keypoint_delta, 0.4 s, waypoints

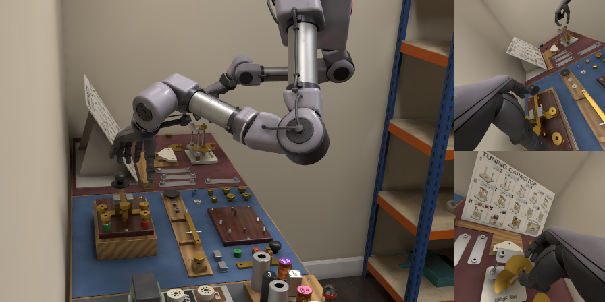R -51 566 1884, -10 99 -9, -97 -8 24, 31, tips 15 24 125, 23 70 125, 5 70 125, -11 40 66, -27 38 60. L -181 510 1253, -3 100 5, 50 5 -87, 96, tips 15 12 123, 26 -105 124, 5 -106 125, -16 -106 122, -40 -102 103. Base. Camera 721, 2 34 94, 100 -5 0

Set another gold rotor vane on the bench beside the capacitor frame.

R501525501504500499495499501t500500500i500500500m500500500r500500500l500500500 L500500500 B500500500
